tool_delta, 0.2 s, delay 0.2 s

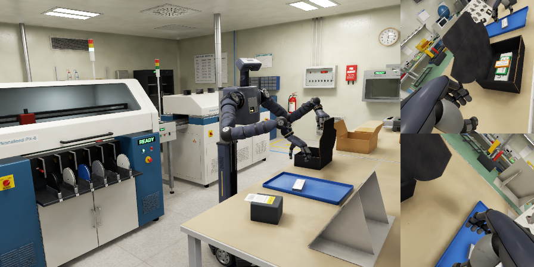R 539 463 1586, -1 100 1, 85 1 -52, 72, tips 15 3 124, 21 90 125, 4 90 125, -13 91 122, -27 92 108. L 854 386 2070, 1 99 -14, -10 14 99, 30, tips 15 -24 124, 21 -69 125, 4 -70 125, -12 -69 122, -28 -72 109. Base. Camera 1428, -1 19 98, 100 3 0

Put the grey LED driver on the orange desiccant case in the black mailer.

R387531518499500491501t500500500i500500500m500499500r500500500l500500500 L500500500500500500499t500500500i500500500r500500499l500500500 B500500500
